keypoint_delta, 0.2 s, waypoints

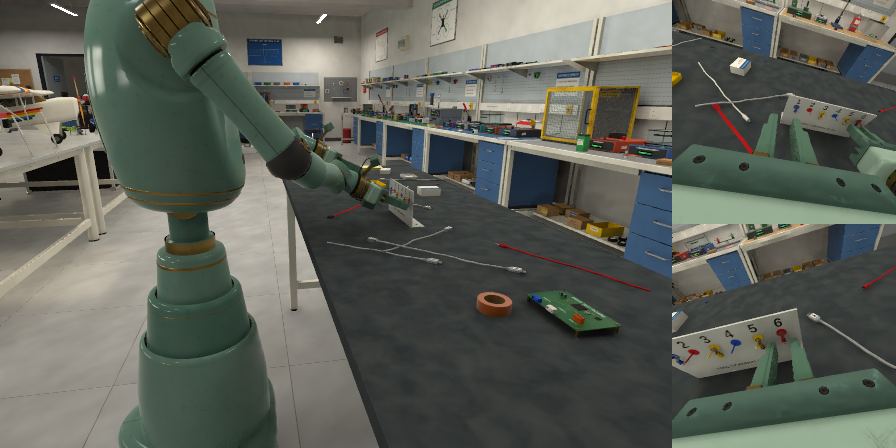R 187 290 1159, 90 41 17, 19 1 -98, 19. L 67 216 1332, 90 41 17, 19 -1 -98, 19. Base. Camera 354, 0 29 96, 100 0 0

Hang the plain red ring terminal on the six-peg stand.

R491497498 L500500500 B500500500
